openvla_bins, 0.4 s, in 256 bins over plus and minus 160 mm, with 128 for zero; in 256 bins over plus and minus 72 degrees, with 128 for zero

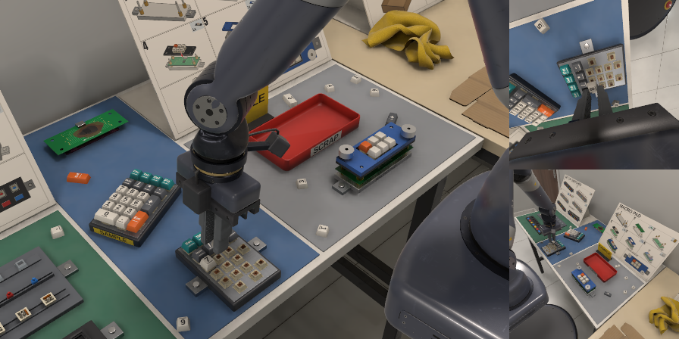R -55 95 813, -8 80 60, 70 47 -54, 15. Base. Camera 1477, 0 -75 -66

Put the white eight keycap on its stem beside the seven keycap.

126 134 132 128 130 130 23 128 128 128
